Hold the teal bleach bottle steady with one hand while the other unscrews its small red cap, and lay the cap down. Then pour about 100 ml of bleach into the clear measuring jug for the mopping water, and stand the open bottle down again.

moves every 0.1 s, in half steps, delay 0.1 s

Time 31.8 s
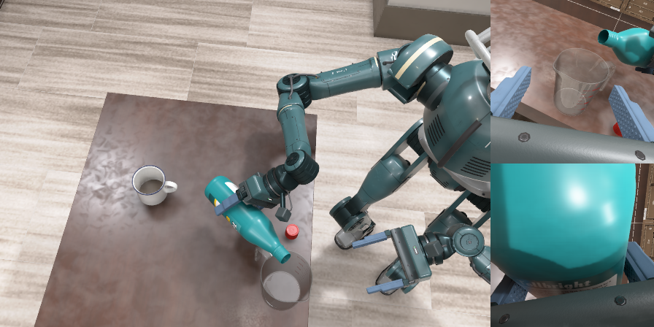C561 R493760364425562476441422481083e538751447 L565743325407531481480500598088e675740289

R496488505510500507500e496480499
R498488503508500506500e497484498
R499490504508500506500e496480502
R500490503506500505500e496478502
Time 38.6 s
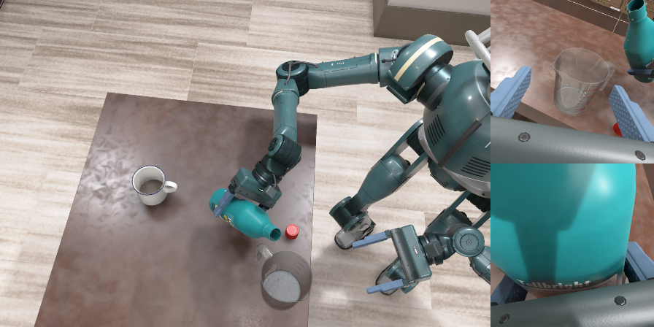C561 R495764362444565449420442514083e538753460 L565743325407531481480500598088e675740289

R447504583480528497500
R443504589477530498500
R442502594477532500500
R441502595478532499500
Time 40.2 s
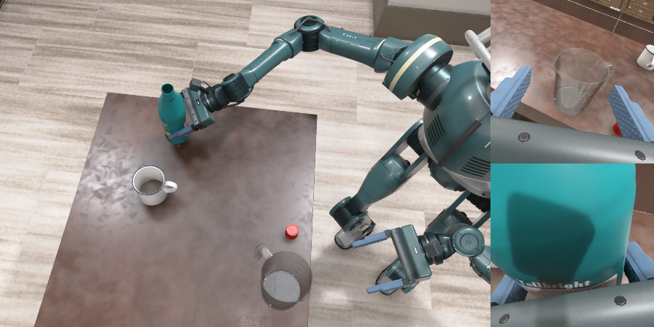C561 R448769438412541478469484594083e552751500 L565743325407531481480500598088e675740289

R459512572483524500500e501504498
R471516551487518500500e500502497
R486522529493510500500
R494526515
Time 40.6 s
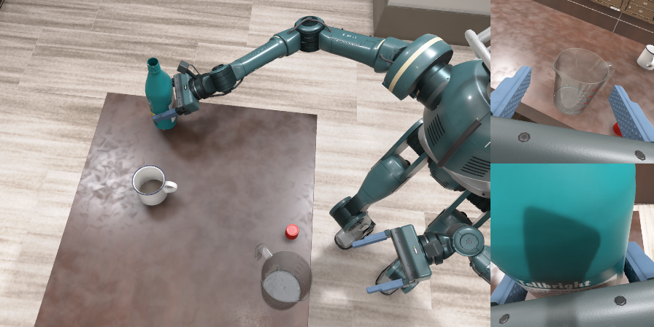C561 R439772453409539488486497599083e552751500 L565743325407531481480500598088e675739289

R499526504500502500500
R502520501
R503510500
R502502501498500499500
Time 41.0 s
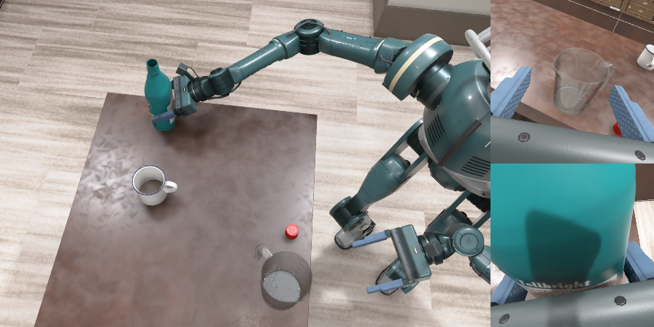C561 R438777455408539490488499599083e553754499 L565743325407531481480500598088e675740289

hold
hold
hold
hold
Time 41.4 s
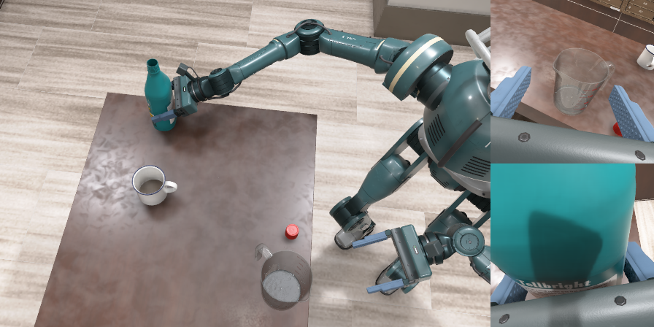C561 R438777456408539490489500599083e553754499 L565743325407531481480500598088e675739289

R501502498
hold
R500498500500500500500
hold
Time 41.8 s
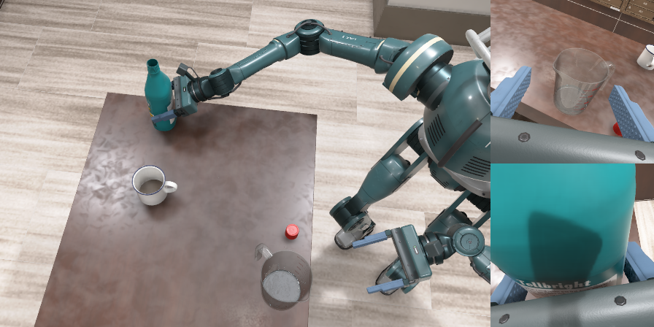C561 R438777456408539490489500599083e553754499 L565743325407531481480500598088e675739289

hold
hold
R500500500500500500516
hold
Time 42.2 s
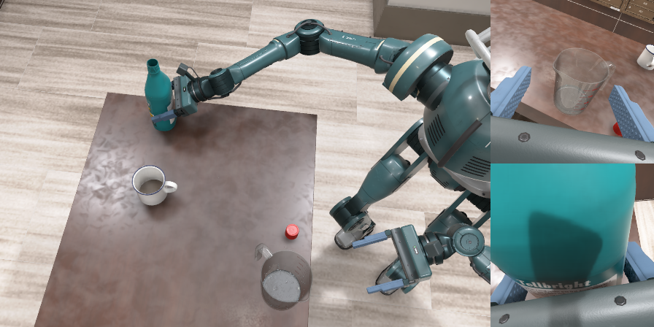C561 R438777456408539490489500599083e553754499 L565743325407531481480500598088e675740289

hold
hold
R504500501500500500512
R516500502501500498500
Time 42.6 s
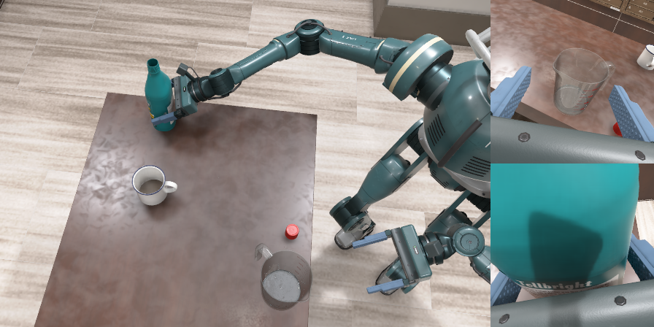C561 R438777456408539490489500599099e553754499 L565743325407531481480500598088e675739289

R534494505
R561484509
R582472514501500496500
R592454514501500488500
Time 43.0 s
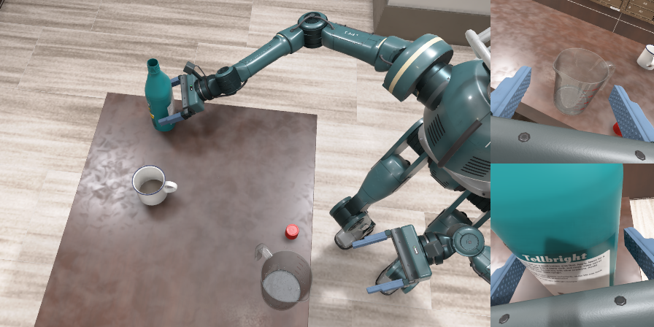C561 R445776456409539490489499599110e556749505 L565743325407531481480500598088e675739289

R589440512502500481500
R580434510501500476500
R567438511502500474500
R548452506503500480500
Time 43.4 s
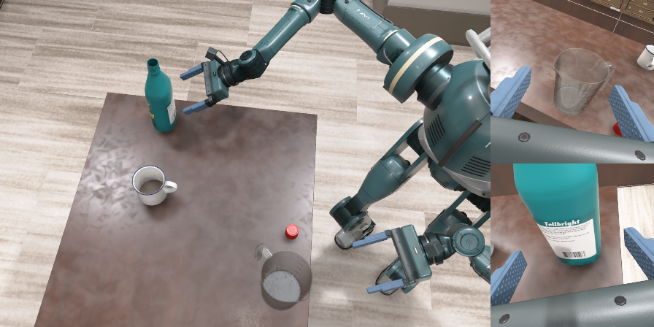C561 R463765458413549490488499599110e563724514 L565743325407531481480500598088e675740289

R528472503501498488500e516470505
Re508490503
R502498501500500497500
R500500500
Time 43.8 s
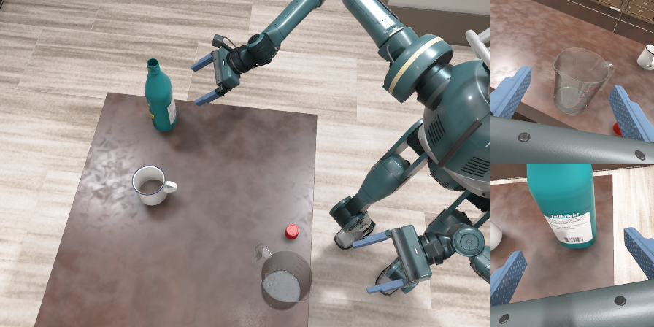C561 R470758459419557490488500599110e567715516 L565743325407531481480500598088e675740289

hold
hold
hold
hold
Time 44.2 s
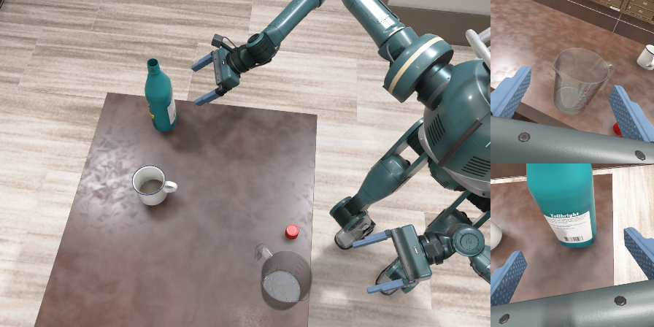C561 R470758459419558490488500599110e567715516 L565743325407531481480500598088e675739289

hold
hold
hold
hold
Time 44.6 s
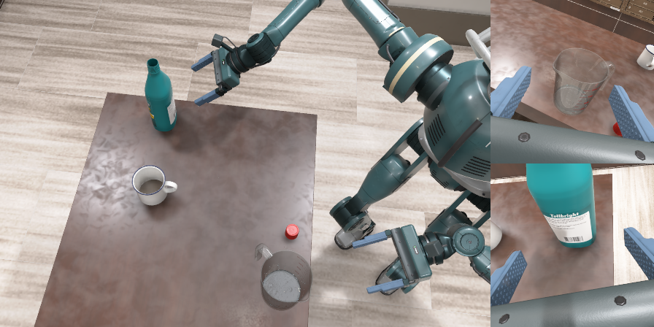C561 R470758459419558490488500599110e567715516 L565743325407531481480500598088e675739289

hold
hold
hold
hold
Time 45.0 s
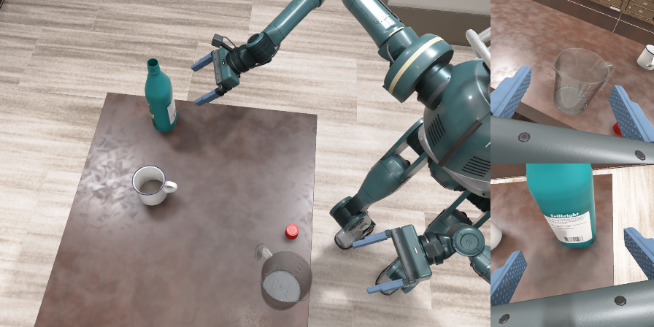C561 R470758459419558490488500599110e567715516 L565743325407531481480500598088e675739289

hold
hold
hold
hold
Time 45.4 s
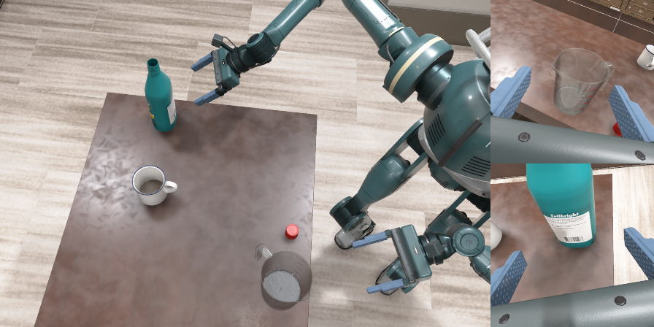C561 R470758459419558490488500599110e567715516 L565743325407531481480500598088e675739289

hold
hold
hold
hold
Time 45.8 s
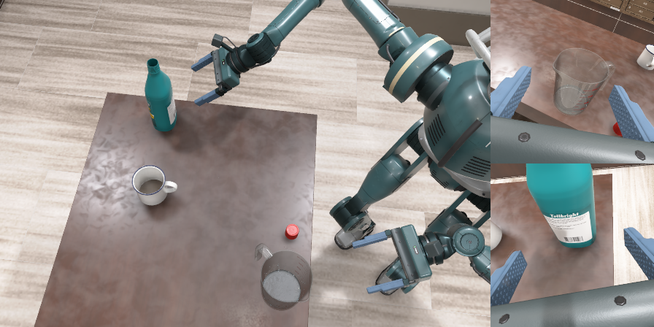C561 R470758459419558490488500599110e567715516 L565743325407531481480500598088e675739289

hold
hold
hold
hold
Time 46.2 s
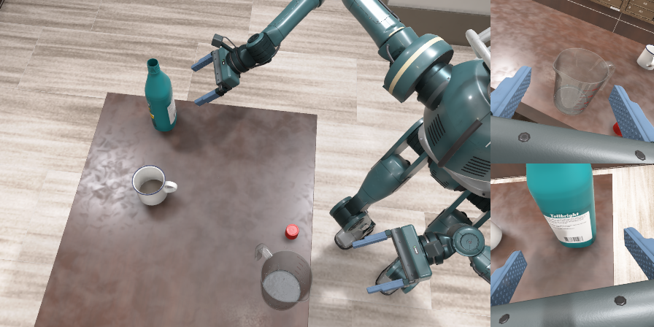C561 R470758459419558490488500599110e567715516 L565743325407531481480500598088e675739289

hold
hold
hold
hold
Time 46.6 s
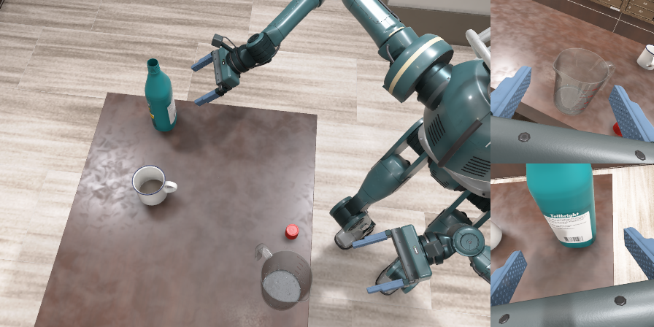C561 R470758459419558490488500599110e567715516 L565743325407531481480500598088e675739289

hold
hold
hold
hold
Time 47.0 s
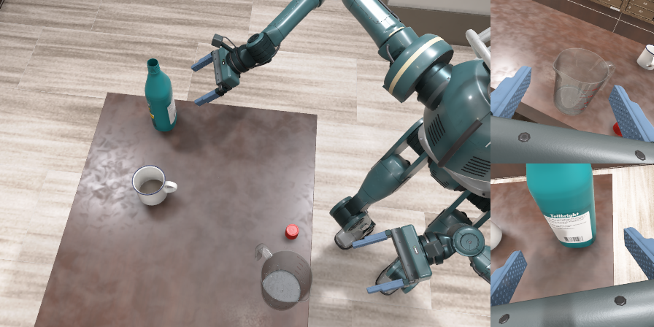C561 R470758459419558490488500599110e567715516 L565743325407531481480500598088e675739289

hold
hold
hold
hold
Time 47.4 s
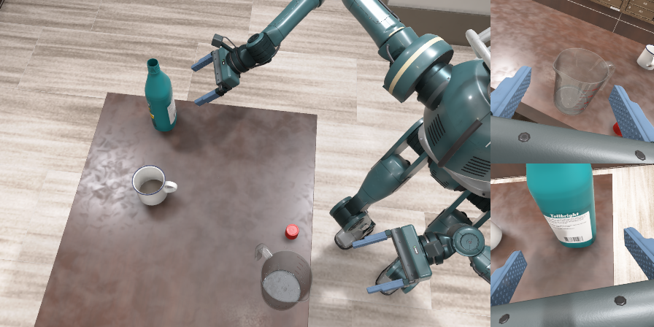C561 R470758459419558490488500599110e567715516 L565743325407531481480500598088e675739289

hold
hold
hold
hold
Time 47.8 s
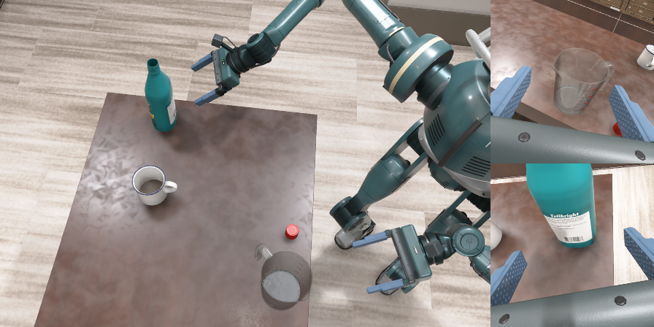C561 R470758459419558490488500599110e567715516 L565743325407531481480500598088e675739289

hold
hold
hold
hold
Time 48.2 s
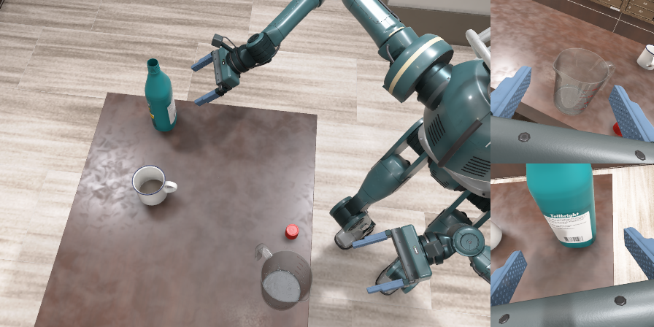C561 R470758459419558490488500599110e567715516 L565743325407531481480500598088e675739289

hold
hold
hold
hold
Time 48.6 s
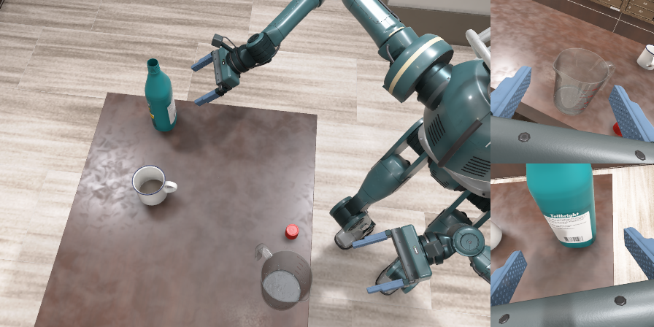C561 R470758459419558490488500599110e567715516 L565743325407531481480500598088e675739289

hold
hold
hold
hold
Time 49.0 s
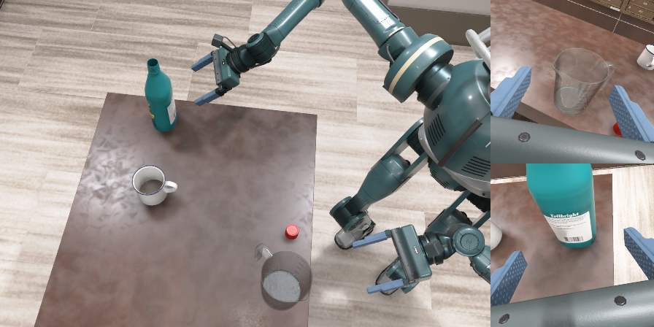C561 R470758459419558490488500599110e567715516 L565743325407531481480500598088e675739289

hold
hold
hold
hold
